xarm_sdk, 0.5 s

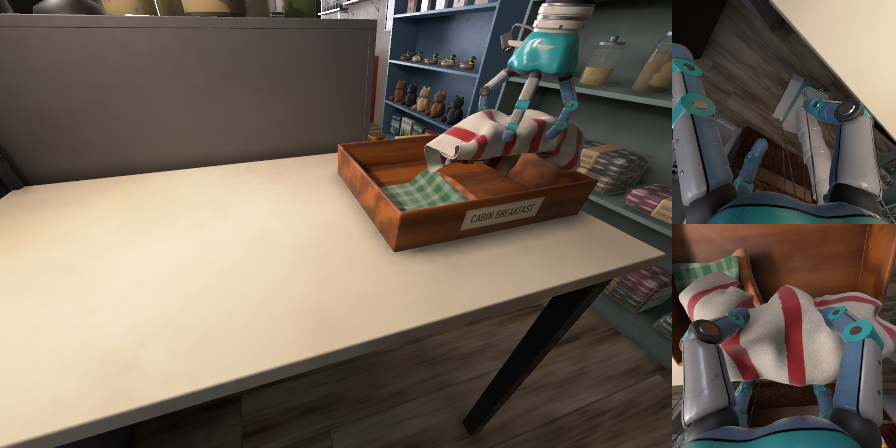R 388 -543 167, 7 -2 -100, -91 -40 -6, 93, tips 0 -53 123, 53 0 123, 0 54 123, -59 0 123. L 324 364 160, 1 -1 -100, 95 -32 1, 58, tips 0 35 123, 97 0 108, 0 -36 123, -96 0 108. Base. Head -31 35. Camera 151 -46 289, 69 -43 -58, -52 -85 0
right.set_servo_cartesian([387.9, -543.4, 166.8, -176.7, -2.4, -66.4])
right.set_gripper_position(629)
right.move_thumb(0.0, -53.0, 123.2)
right.move_index(53.5, 0.0, 123.3)
right.move_middle(0.0, 53.6, 123.4)
right.move_ring(-59.0, 0.0, 122.7)
left.set_servo_cartesian([323.6, 364.0, 159.8, 179.4, 0.6, 71.3])
left.set_gripper_position(393)
left.move_thumb(0.0, 35.5, 122.7)
left.move_index(96.5, 0.0, 108.3)
left.move_middle(0.0, -36.2, 123.0)
left.move_ring(-96.5, 0.0, 108.3)
base.move(0.0, 0.0, 0.0)
head.move(-31.5, 35.4)

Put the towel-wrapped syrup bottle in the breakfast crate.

right.set_servo_cartesian([431.0, -556.8, 167.0, -176.4, -2.6, -69.5])
right.set_gripper_position(530)
right.move_thumb(0.0, -38.4, 122.9)
right.move_index(27.9, 0.0, 121.0)
right.move_middle(0.0, 31.3, 121.9)
right.move_ring(-30.3, 0.0, 121.2)
left.set_servo_cartesian([323.3, 364.4, 159.8, 179.4, 0.6, 71.3])
left.move_thumb(0.0, 35.2, 123.2)
left.move_index(95.7, 0.0, 108.7)
left.move_middle(0.0, -35.9, 123.0)
left.move_ring(-95.6, 0.0, 108.8)
